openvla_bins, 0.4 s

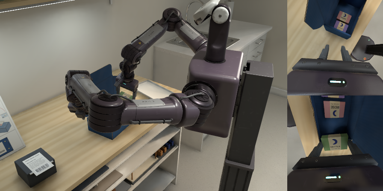R -95 1 1443, -10 70 71, -89 -38 25, 84. L -245 98 1206, 8 53 84, 98 12 -17, 40. Base. Camera 850, 1 -87 -49

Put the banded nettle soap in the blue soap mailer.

110 143 130 104 157 113 187 127 128 128 128 128 128 93 128 128 128
